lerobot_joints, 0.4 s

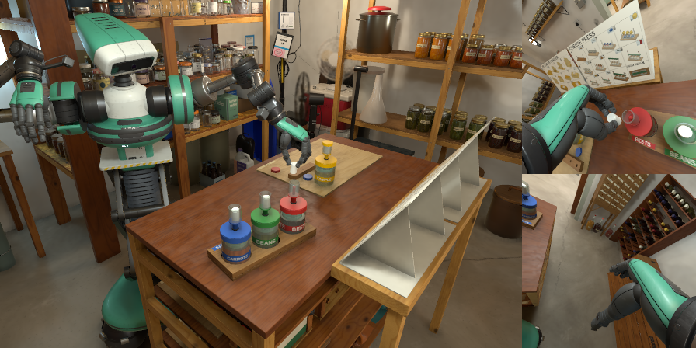R joints 98 64 -47 128 -94 109 -122, 376 -211 357, 0 0 -100, 100 0 0, 96, tips 15 -12 123, 21 106 124, 4 106 125, -13 107 122, -28 104 102. L joints -41 128 44 77 80 -81 81, 573 468 251, -1 0 -100, -46 -89 1, 13, tips 15 -33 124, 24 -59 126, 6 -62 125, -10 -43 56, -22 -42 51. Torso joints 286. Base. Camera 1440 76 686, -85 28 -45, 31 95 0
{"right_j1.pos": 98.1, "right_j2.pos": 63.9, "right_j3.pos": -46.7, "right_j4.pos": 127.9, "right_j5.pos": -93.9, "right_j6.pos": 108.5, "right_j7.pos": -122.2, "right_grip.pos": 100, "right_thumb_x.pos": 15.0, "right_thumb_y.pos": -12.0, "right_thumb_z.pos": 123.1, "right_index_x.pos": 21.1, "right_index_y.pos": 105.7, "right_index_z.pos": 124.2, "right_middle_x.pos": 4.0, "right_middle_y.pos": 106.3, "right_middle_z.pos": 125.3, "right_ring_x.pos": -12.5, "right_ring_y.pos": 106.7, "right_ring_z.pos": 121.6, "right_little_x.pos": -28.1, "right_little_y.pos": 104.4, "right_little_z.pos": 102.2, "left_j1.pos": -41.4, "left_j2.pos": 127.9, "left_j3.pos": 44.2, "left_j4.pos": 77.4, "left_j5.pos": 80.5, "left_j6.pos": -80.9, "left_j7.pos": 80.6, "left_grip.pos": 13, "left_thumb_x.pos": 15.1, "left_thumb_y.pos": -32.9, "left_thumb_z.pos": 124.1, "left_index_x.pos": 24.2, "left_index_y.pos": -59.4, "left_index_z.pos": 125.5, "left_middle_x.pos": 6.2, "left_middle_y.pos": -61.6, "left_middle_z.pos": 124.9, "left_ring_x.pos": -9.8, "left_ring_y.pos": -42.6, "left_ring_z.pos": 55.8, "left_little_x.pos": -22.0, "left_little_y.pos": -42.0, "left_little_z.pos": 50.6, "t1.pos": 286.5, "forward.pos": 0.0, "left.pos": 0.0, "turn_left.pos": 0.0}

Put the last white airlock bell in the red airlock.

{"right_j1.pos": 98.1, "right_j2.pos": 64.0, "right_j3.pos": -46.7, "right_j4.pos": 127.9, "right_j5.pos": -93.8, "right_j6.pos": 108.4, "right_j7.pos": -122.2, "right_grip.pos": 100, "right_thumb_x.pos": 14.9, "right_thumb_y.pos": -12.0, "right_thumb_z.pos": 123.1, "right_index_x.pos": 21.1, "right_index_y.pos": 105.6, "right_index_z.pos": 124.2, "right_middle_x.pos": 3.9, "right_middle_y.pos": 106.3, "right_middle_z.pos": 125.3, "right_ring_x.pos": -12.6, "right_ring_y.pos": 106.7, "right_ring_z.pos": 121.6, "right_little_x.pos": -28.2, "right_little_y.pos": 104.3, "right_little_z.pos": 102.2, "left_j1.pos": -45.1, "left_j2.pos": 130.9, "left_j3.pos": 45.0, "left_j4.pos": 74.4, "left_j5.pos": 81.1, "left_j6.pos": -77.4, "left_j7.pos": 79.8, "left_grip.pos": 0, "left_thumb_x.pos": 15.9, "left_thumb_y.pos": -42.6, "left_thumb_z.pos": 121.2, "left_index_x.pos": 23.0, "left_index_y.pos": -53.9, "left_index_z.pos": 123.7, "left_middle_x.pos": 6.1, "left_middle_y.pos": -56.7, "left_middle_z.pos": 123.0, "left_ring_x.pos": -9.8, "left_ring_y.pos": -42.7, "left_ring_z.pos": 55.6, "left_little_x.pos": -21.7, "left_little_y.pos": -42.0, "left_little_z.pos": 50.6, "t1.pos": 286.5, "forward.pos": 0.1, "left.pos": 0.0, "turn_left.pos": 0.0}
